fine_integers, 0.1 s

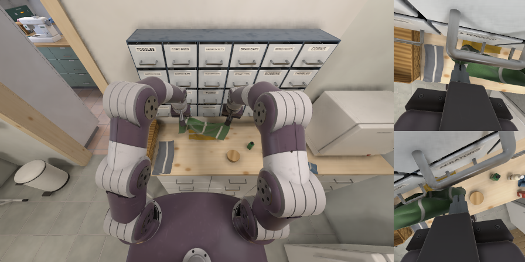R 530 -182 286, 28 -7 -96, -22 -98 0, 2. L 531 78 286, 27 0 -96, 0 -100 0, 3. Base. Head 0 52. Camera 19 -3 830, 62 0 -78, 0 -100 0
53012,-18236,28645,30549,-3316,4536,220,53090,7818,28552,-31094,51,-4275,266,0,0,0,6,8990

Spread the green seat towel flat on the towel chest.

53020,-17991,28701,30543,-3302,4540,268,53088,8061,28542,-31093,40,-4279,119,0,6,-1,2,8990
